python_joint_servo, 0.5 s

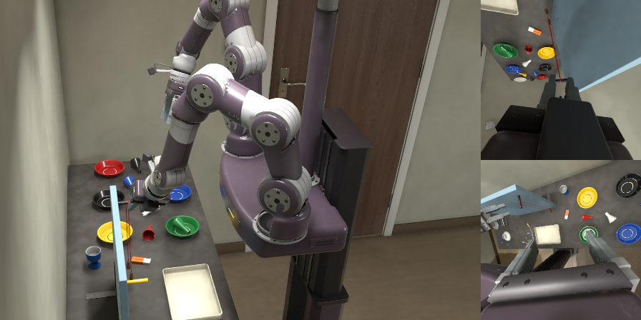R joints 64 7 11 125 33 50 90, 257 -383 467, 31 31 -90, 7 -95 -30, 94. L joints -35 14 46 107 146 28 -16, 377 -101 350, 34 -55 -76, 94 15 30, 22. Torso joints 926. Camera 446 1210 1281, -22 -83 -51, -97 22 6
right.servo_j([1.120, 0.121, 0.199, 2.190, 0.573, 0.872, 1.577])
right.gripper.move(0.094)
left.servo_j([-0.602, 0.239, 0.794, 1.861, 2.544, 0.487, -0.276])
left.gripper.move(0.022)
torso.move(0.926)

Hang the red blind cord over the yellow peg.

right.servo_j([1.120, 0.121, 0.199, 2.190, 0.573, 0.872, 1.576])
left.servo_j([-0.647, 0.258, 0.840, 1.812, 2.695, 0.517, -0.297])
left.gripper.move(0.019)
